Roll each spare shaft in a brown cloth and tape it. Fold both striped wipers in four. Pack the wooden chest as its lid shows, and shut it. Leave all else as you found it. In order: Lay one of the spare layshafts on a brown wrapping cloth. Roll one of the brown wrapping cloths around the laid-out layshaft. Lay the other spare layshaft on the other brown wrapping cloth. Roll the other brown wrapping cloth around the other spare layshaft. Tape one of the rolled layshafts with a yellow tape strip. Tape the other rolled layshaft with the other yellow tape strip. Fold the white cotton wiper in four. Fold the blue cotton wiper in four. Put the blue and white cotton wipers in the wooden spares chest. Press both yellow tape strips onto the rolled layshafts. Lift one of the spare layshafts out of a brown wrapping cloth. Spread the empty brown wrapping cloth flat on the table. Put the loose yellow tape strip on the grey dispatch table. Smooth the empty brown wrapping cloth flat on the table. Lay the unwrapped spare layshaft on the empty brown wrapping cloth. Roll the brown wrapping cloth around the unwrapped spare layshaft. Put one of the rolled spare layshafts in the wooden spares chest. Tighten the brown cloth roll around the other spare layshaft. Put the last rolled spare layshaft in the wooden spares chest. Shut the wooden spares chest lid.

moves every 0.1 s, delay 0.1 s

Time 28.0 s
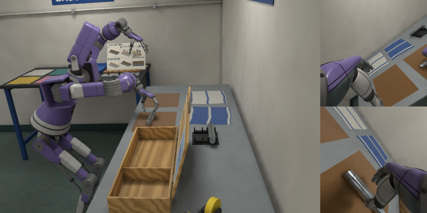C522 R471675678499596473600500494050t515514625i521579625m504579625r488580621e428619621 L454600766500600500401500511096t515512623i521394624m504394625r487393622e374588803

R484494478507502499500
R483496478506502499500
R483497477506502500500
R483500477506501500500
R483502477506501499500
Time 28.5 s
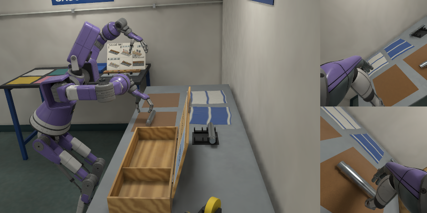C522 R463672666499599485599499490050t515514625i521579625m504579625r488580621e421618604 L454600766500600500401500511096t515512623i521394624m504394625r487393622e374588803

R483505478506501499500
R484509479505500499500
R485513480505500499500
R486514481504500499500
R488514483504500499500
